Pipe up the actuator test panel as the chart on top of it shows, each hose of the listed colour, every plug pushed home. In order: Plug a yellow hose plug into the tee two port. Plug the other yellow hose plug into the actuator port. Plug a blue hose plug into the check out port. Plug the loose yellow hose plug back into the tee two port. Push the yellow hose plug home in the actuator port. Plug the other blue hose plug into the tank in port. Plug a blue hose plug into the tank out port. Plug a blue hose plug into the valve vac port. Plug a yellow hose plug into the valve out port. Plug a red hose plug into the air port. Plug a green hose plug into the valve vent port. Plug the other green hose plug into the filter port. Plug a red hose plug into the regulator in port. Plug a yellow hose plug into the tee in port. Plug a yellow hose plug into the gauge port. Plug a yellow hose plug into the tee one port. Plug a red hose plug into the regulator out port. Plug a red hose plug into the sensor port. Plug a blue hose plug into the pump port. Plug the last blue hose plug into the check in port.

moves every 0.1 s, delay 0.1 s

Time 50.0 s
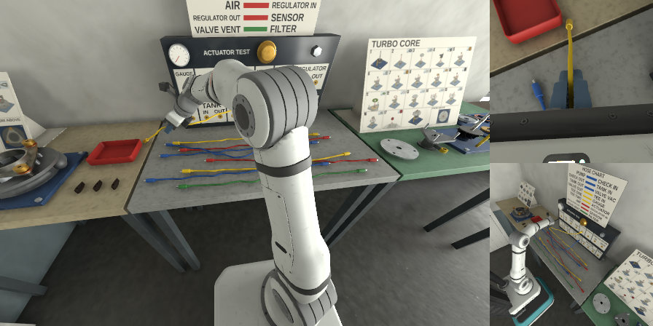C544 R422585390432572514520500598005e510524305

R502477498
R501488499
hold
R500500500
hold
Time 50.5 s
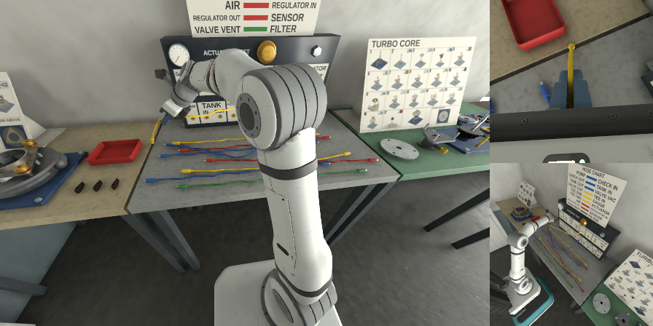C544 R423577389432572514520500598005e512523302

hold
hold
hold
hold
R502489502
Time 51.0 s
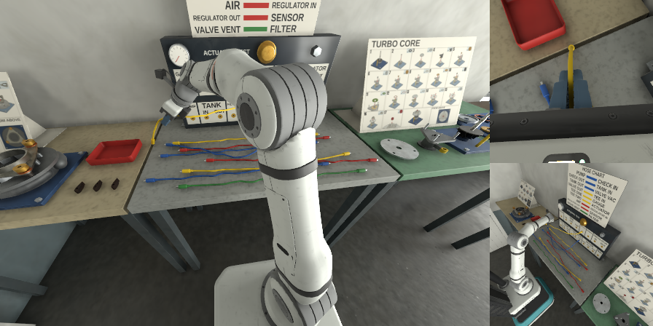C544 R423577389432572514520500598005e512523302

R505480506
R510479513501499500500
R513487520
R516495524500499500500
R517501524
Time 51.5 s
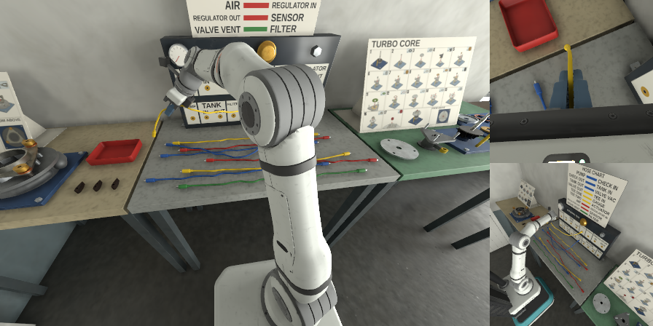C544 R428570395432572513519500598005e512524305

R517510522500499500500
R516517517500498500500
R516522508
R518524500500499500500
R521521496500499500500
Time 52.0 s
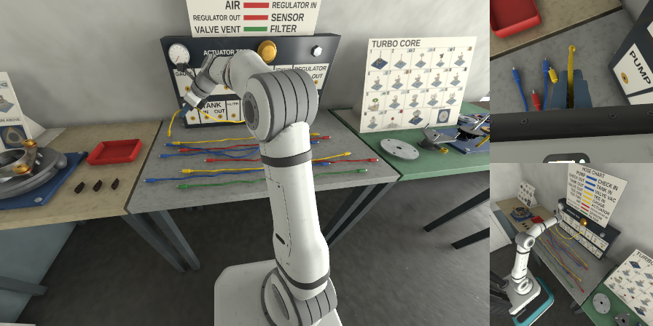C544 R437578404432572512517500599005e514526312

R524520496
R523522496500499499500
R520525496
R516527497
R513527498
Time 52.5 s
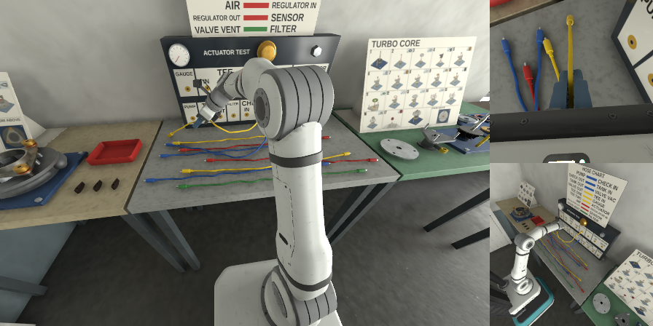C544 R448590402432572511515500599005e518525310

R511525499
R509521499
R505512499
R502504499
hold
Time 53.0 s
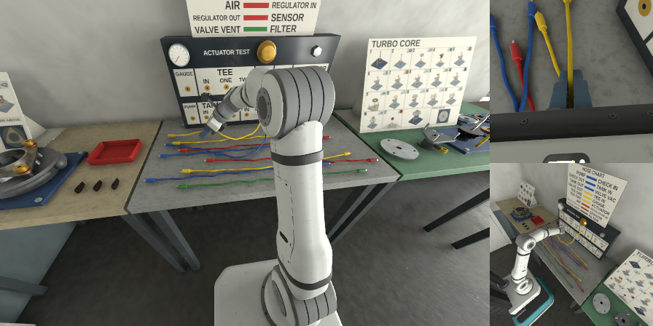C544 R452600401432572511515500599005e519525312

hold
R500500500500500500518
hold
hold
hold
hold
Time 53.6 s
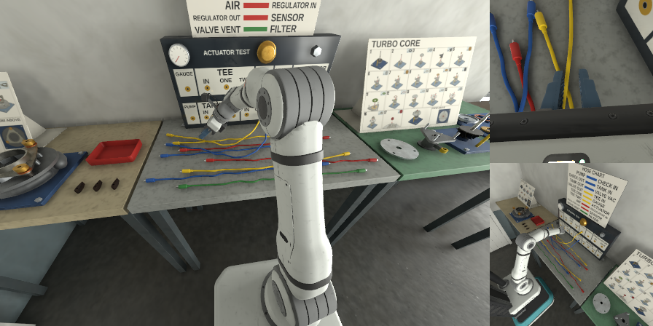C544 R452600401432573511515500599023e519525312

hold
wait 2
R491494501
R481488503
R470484504500502501500
R462484506500505501500
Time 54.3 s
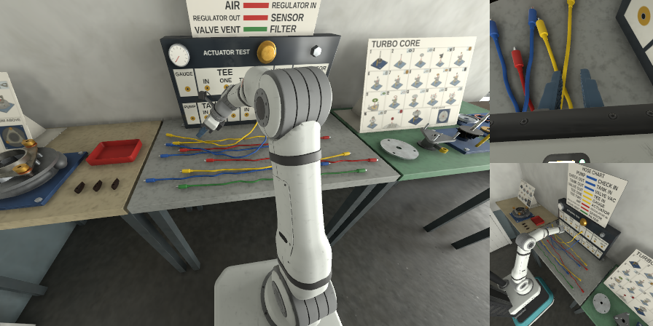C544 R448598402432573511515500599023e518526312

R455487508500507501500
R451492510500507500500
R454498511500507501500
R459502511500507501500
R468504509
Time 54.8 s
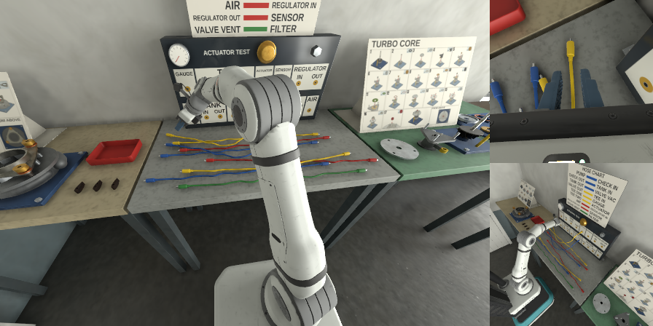C544 R423593407433572519527501596023e506531317

R477504506501502500500
R489502503
R496500501
R500500500
hold
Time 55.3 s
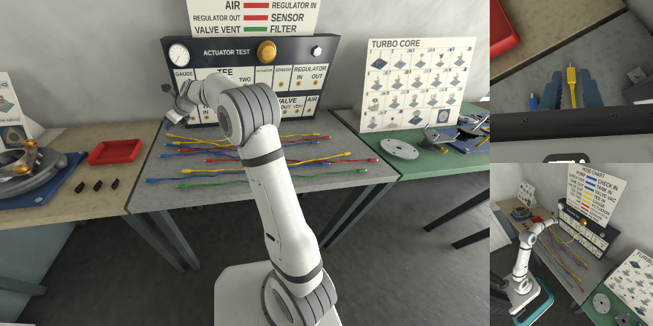C544 R415594409434572521530500595023e502534319

hold
hold
R495507501
R491513502
R490520502
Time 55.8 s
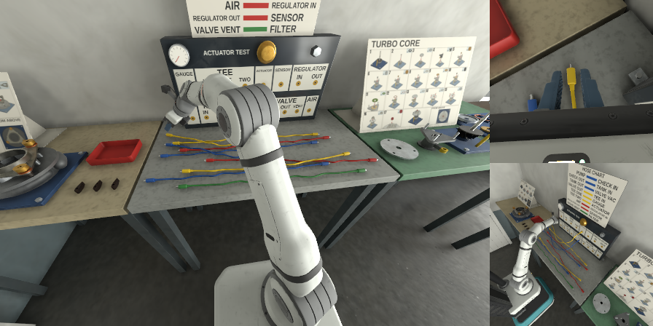C544 R414596409434572521530500595023e502534319

R493520501
R496517500
R498512500
R500506500
R500502500
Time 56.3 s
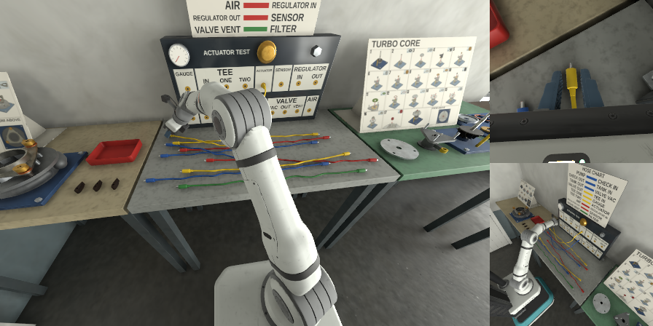C544 R411605410434572521530500595023e499537322

hold
R500499500500500500477
hold
hold
hold
hold
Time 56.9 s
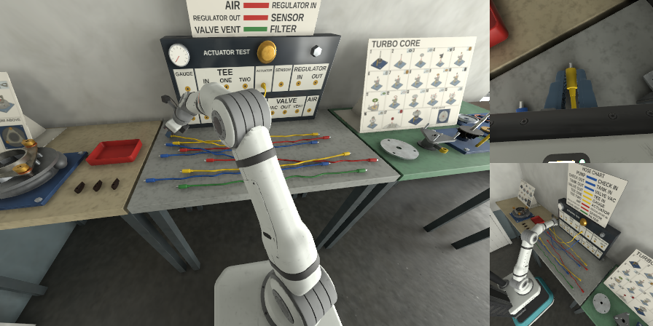C544 R411605410434572521530500595013e499537322

hold
R500489499
R502478499
R509467496500501500500
R517463493500504500500
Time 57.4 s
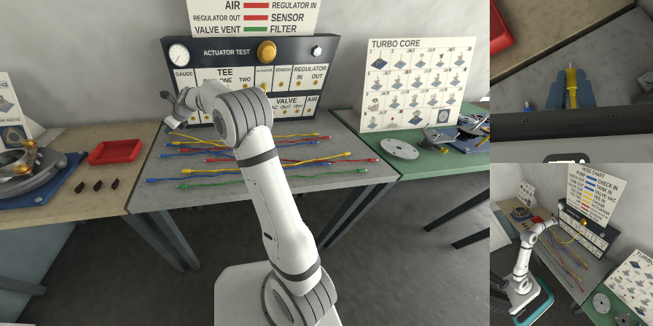C544 R412599409434572521530500595012e499536321

R529464488500508500500
R538468485500511500500
R543474483499513500500
R545478482499514499500
R547481481500514499500
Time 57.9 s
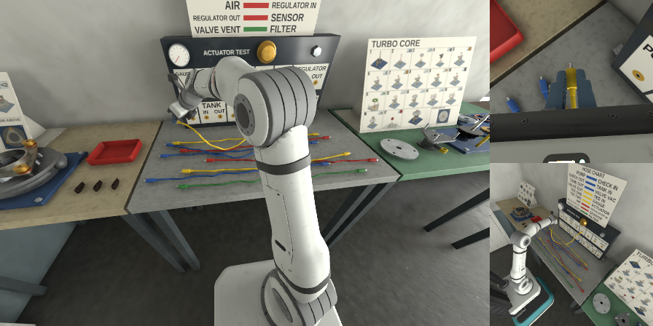C544 R429582402438572532547501588012e511525306

R548482480500514499500
R548484480500514500500
R548485481500514500500
R548485481499514499500
R548485481499514499500
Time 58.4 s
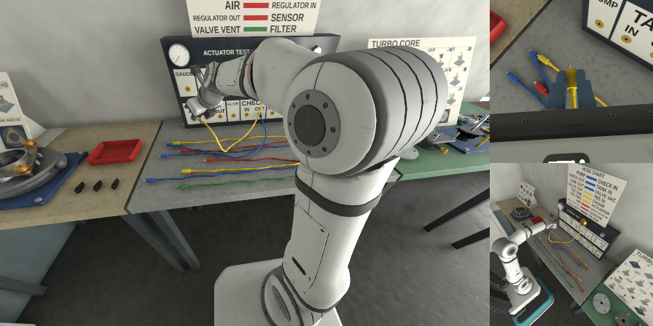C544 R455573392448571547568501573012e525516284

R549485481500514499500
R549484480500515499500
R549484481499515499500
R549484482499515499500
R550484485500515499500
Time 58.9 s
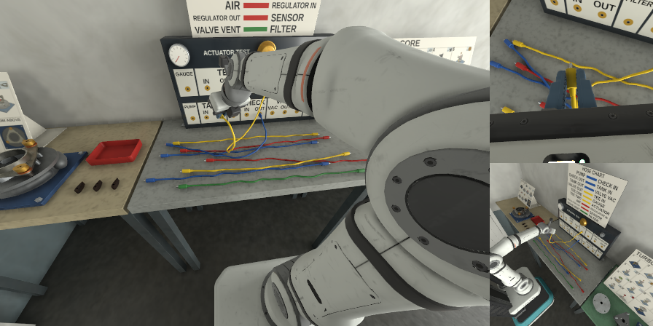C544 R481565382463572558585501553012e535514263

R550482489500515499500
R549481501499515500500
R544480516499515500500
R528484534500514499500
R511489547500514499500
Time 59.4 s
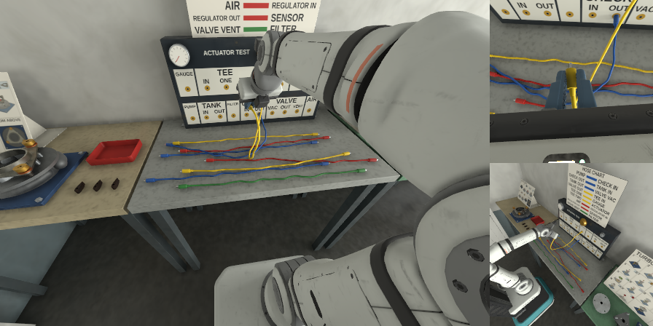C544 R505556382479573566596501528012e536515251

R499494554500511499500
R494496555500507500500
R492499554501504500500
R492502553
R493504548
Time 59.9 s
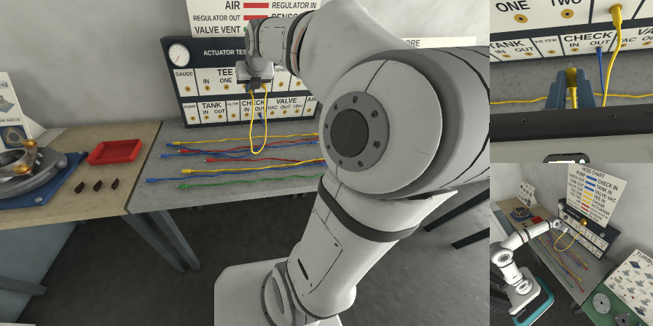C544 R504554410490573568599501514012e531514276

R495505541
R496505531
R497504522
R498502511
hold
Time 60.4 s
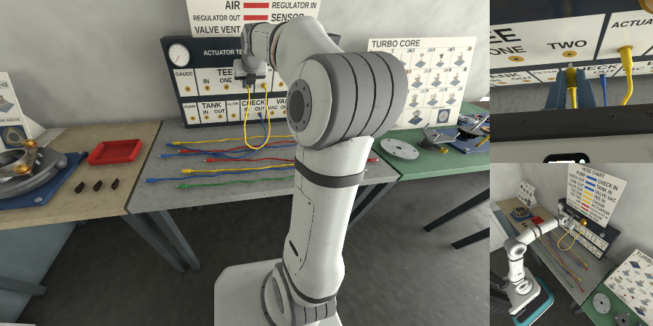C544 R502556427490573568599500514012e527518296

hold
hold
hold
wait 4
R500500500
R500504502
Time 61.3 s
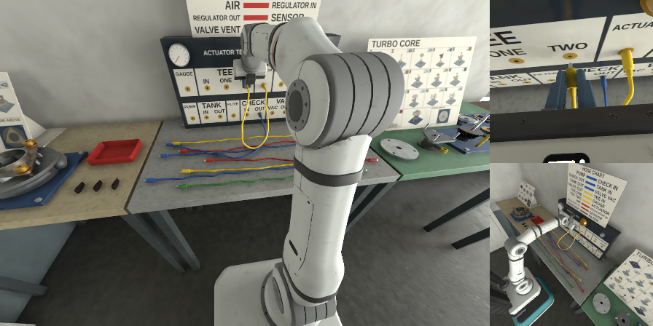C544 R502556428490572568599500514012e527518296

R499507504
R499508504501500500500
R499505504
R499501505
R499500507
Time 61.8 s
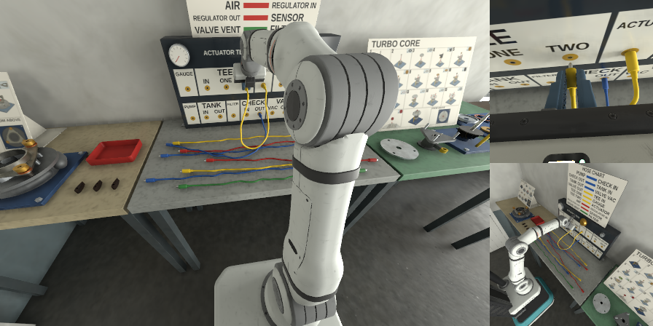C544 R501559430490572569599500514012e527519298

R499500508
R499501508
R499501508
R499501509
R498502511
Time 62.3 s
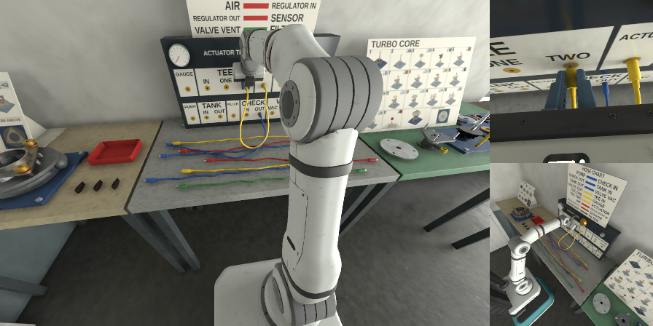C544 R501559433490572568599500514012e526520302

R498502512
R498502511
hold
hold
hold
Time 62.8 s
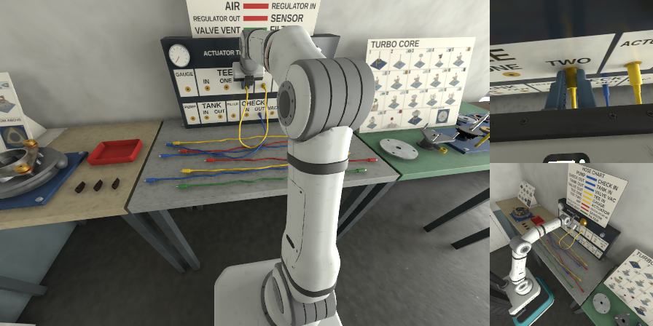C544 R501559434490573568599500514012e526521304

hold
R500501504
R500500499
hold
hold
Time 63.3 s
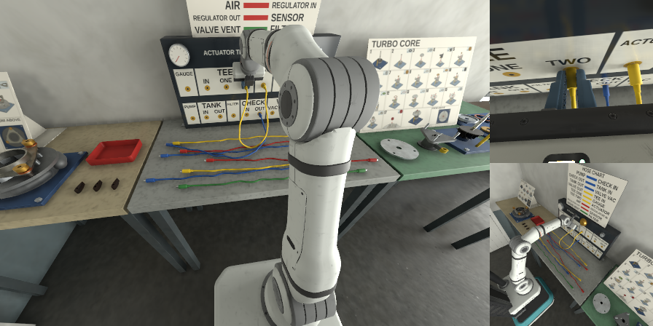C544 R501559433490572569599500514012e526520302

R500500499500500500511
hold
hold
hold
hold
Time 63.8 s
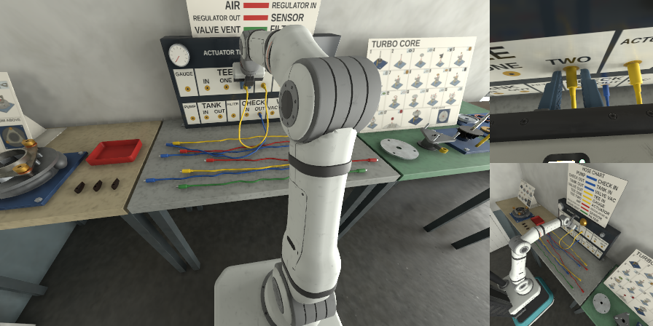C544 R501559433490572569599500514023e526520302

hold
R501491492
R504482483
R509473474501500500500
R516471471502500500500
R530474477503500500500
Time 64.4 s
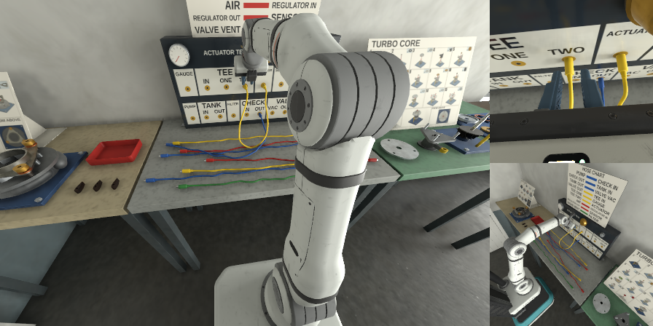C544 R503551426490571570599500514023e527518295

R542483486503500500500
R543499504502500500500
R533509517502500500500
R518514523
R506512520501500500500
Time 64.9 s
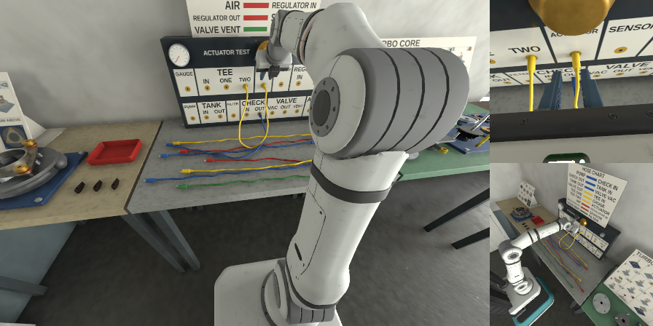C544 R522548425490568573599500514023e532516288

R499507511
R499503504
hold
hold
R499505506
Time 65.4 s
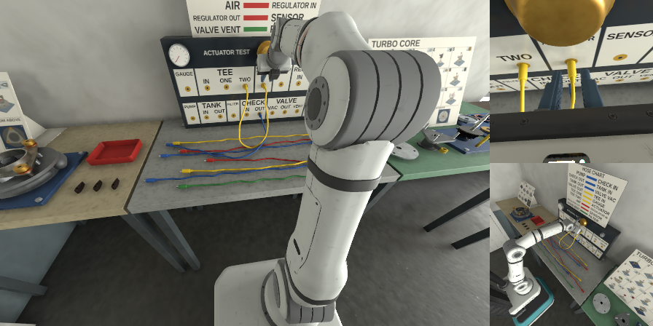C544 R522551430490567573599500514023e532517293

R498510512
R498516516
R498517514
R498515509
R499511504
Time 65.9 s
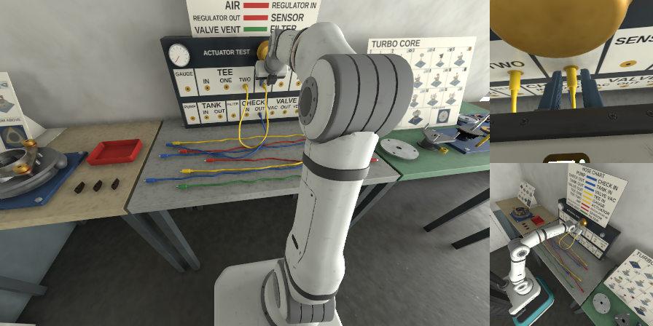C544 R521558436490567573599500514023e532519300

R500505501
hold
hold
R500500499500500501477
hold
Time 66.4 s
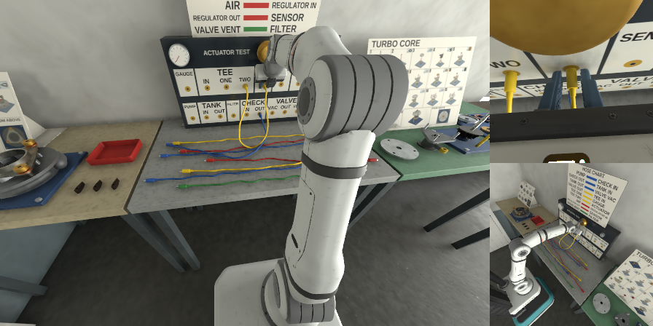C544 R521560436489567573599500514023e532520300

hold
R500500500
hold
hold
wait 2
R500500502498500499500
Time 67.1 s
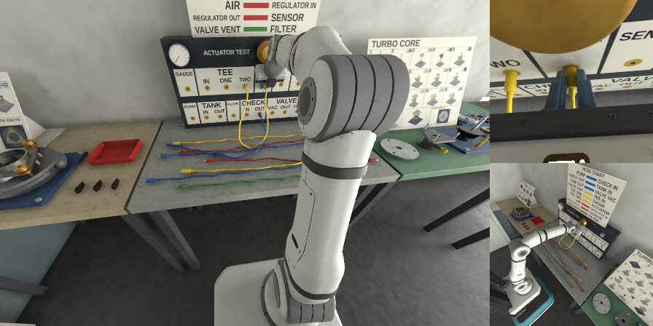C544 R521560436489567573599501514013e532519300

R500500504496500499500
R499501507
R499502508
R499502507
hold
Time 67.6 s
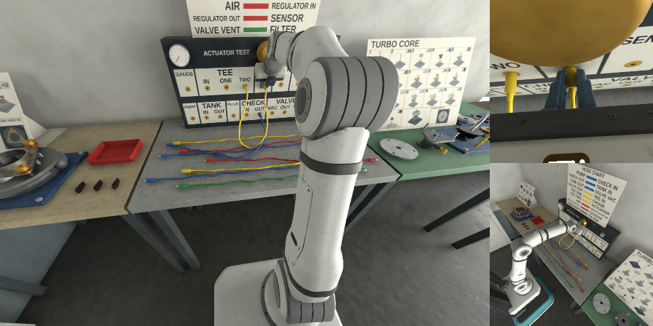C544 R521560437490570570599500514013e531520303

hold
R500501503
R500501499
R501501498
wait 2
R500501498499500500510
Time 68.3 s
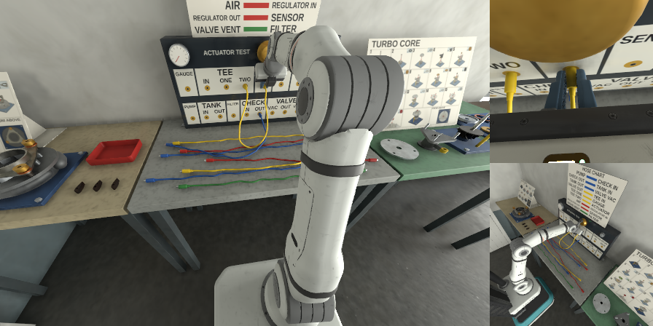C544 R521560436489569572599500515013e532520301

hold
hold
R501499500
hold
hold
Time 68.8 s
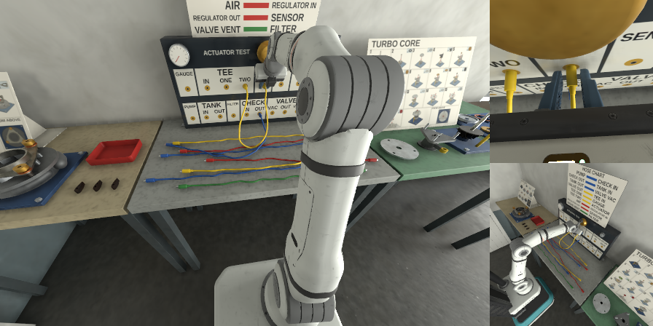C544 R521560436489570571599500515023e532520301

hold
R501492492
R500484483
R493478472500499500500
R483481467500496500500
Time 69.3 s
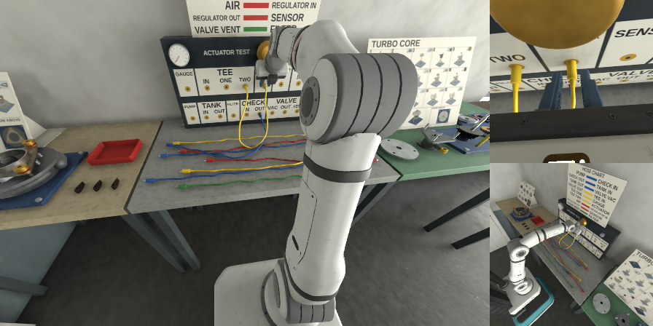C544 R521556431489570571599500515023e532519298

R468491466500491500500
R457502468499486500500
R450511474499483500500
R448515477499482500500
R447518480499481500500
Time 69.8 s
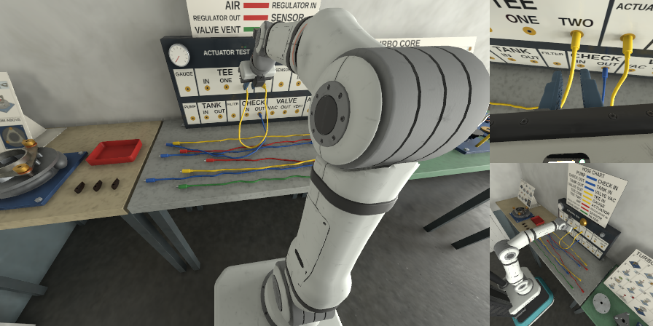C544 R501555415475570567594500535023e531515284

R447519482499481500500
R448520482499481500500
R448520482499481500500
R448520482500481500500
R447520483500482500500
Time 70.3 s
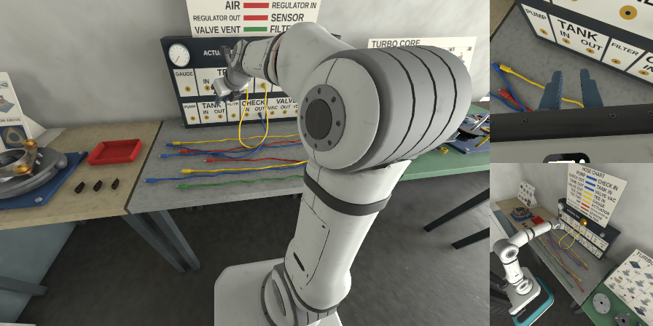C544 R470566404453571553574500567023e527516285

R448520482499482500500
R448520483499481500500
R449521483499481500500
R449522483500482500500
R450524484500482500500
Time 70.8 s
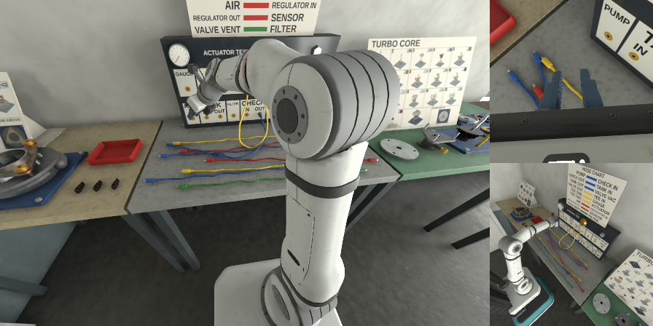C544 R446576396440572536551500586023e522517291

R452526486499483500500
R458529490499486500500
R465529493500490500500
R477526496
R487521499500498501500
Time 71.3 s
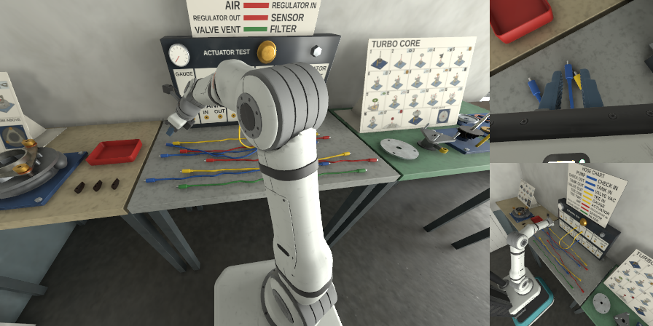C544 R424590390434572520529500596023e512522302

R495512500
hold
hold
hold
R495505501500500500496
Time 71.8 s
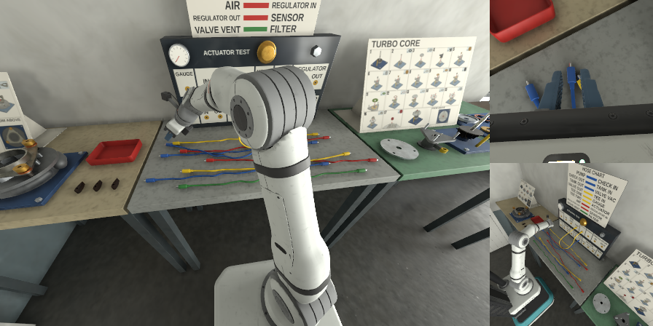C544 R422594390433572519528500596023e509524304

R491511501
R489516502500499499500
R491516502
R494513501
R497510499
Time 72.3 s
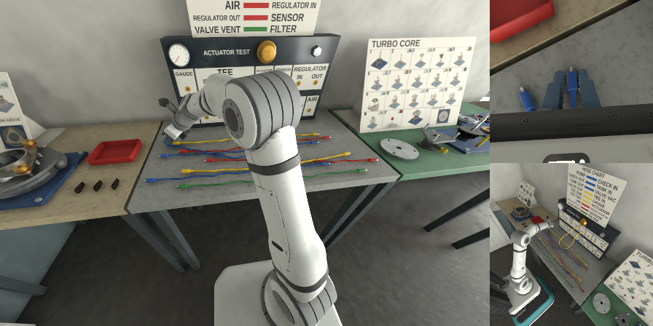C544 R417601391434572519527500596019e506526307

R497505494
R497503490
R498502491
R499502496
R500504500
